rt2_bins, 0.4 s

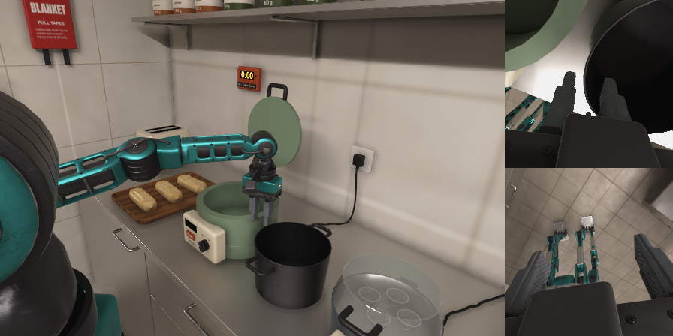R 483 -226 374, 0 0 -100, 0 -100 0, 94. L 591 447 179, 0 0 -100, 89 -46 0, 29. Camera 584 -316 628, -2 93 -37, 100 4 2

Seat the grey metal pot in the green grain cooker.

0 128 128 128 128 128 128 0 128 129 87 128 128 128 176
